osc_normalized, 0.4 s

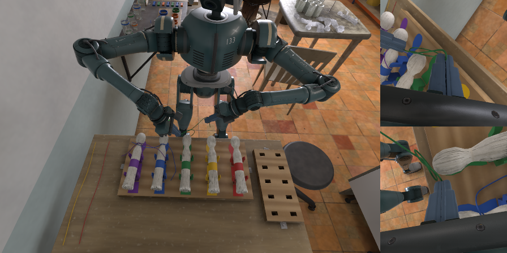R 413 -144 94, -1 46 -89, 100 -6 -4, 0. L 352 -14 111, -3 -74 -68, -32 65 -69, 0. Base. Camera 838 -95 771, -56 1 -83, -2 100 2

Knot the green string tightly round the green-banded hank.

[0.332, -0.013, -0.006, 0.000, 0.000, 0.000, 1.00, 0.331, -0.016, -0.003, 0.000, 0.000, 0.000, 1.00, 0.000, 0.000, 0.000]
